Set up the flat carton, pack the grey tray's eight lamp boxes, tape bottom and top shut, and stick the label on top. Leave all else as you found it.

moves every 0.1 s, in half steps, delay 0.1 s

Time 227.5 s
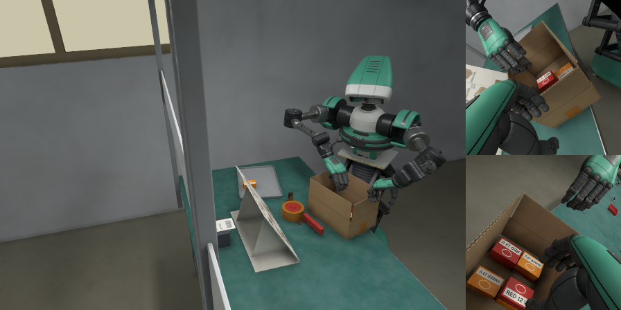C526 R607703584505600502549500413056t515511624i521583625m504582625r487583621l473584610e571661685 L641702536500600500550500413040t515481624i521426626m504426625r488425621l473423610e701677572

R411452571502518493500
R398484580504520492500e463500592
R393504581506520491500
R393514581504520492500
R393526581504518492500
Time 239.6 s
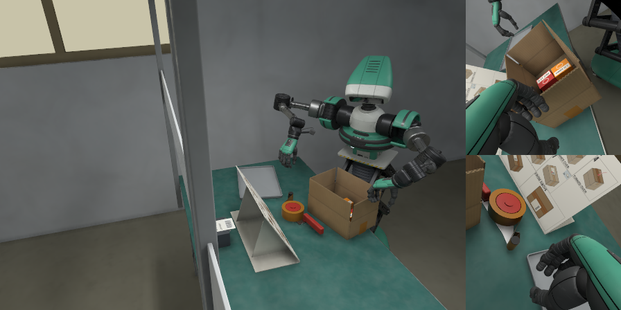C526 R563718649515599505425515436024t515527625i521566625m504567625r487567622l472569609e566663748 L641702536500600500550500413040t515481624i521426626m504426625r488425621l473423610e701677572

R458554564508552497500
R462558560508554497500
R464560556508554497500
R466564552506554498500
R468566551506552498500
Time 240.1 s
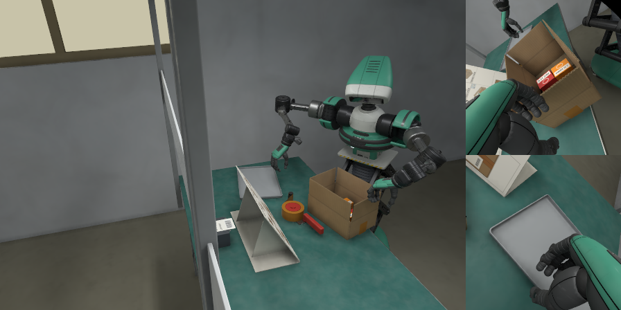C526 R554733664520598502404520478024t515527625i521566625m504567625r487567622l472569609e568669754 L641702536500600500550500413040t515481624i521426626m504426625r488425621l473423610e701677572

R477552539506542498500
R488526521
hold
hold
R502498499
R502498499500500500500
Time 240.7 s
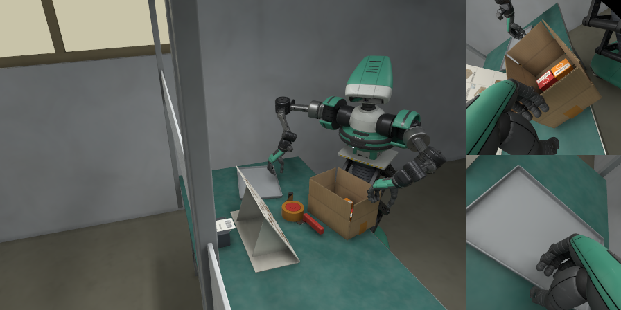C526 R551740669521598501402521497024t515527625i521566625m504567625r487567622l472569609e568670754 L641702536500600500550500413040t515481624i521426626m504426625r488425621l473423610e701677572

R499502498
R499520498e496496495
R498538497500498500500e494498489
R498542497
R500538500
